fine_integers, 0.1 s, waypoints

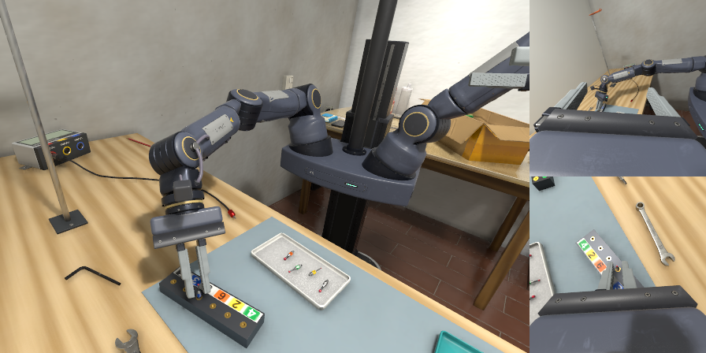R 777 -15 44, 35 54 -77, 84 -54 0, 14. L 456 280 389, 27 -96 -7, -92 -23 -32, 110. Camera 994 225 405, -77 -46 -45, -54 84 7
77736,-1514,4405,-23536,-12788,-8551,1417,45641,27973,38869,13226,-13949,15858,11000

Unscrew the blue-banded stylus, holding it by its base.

77619,-1497,4487,-25838,-9437,-9355,1417,45594,27880,38902,13226,-13965,15863,11000
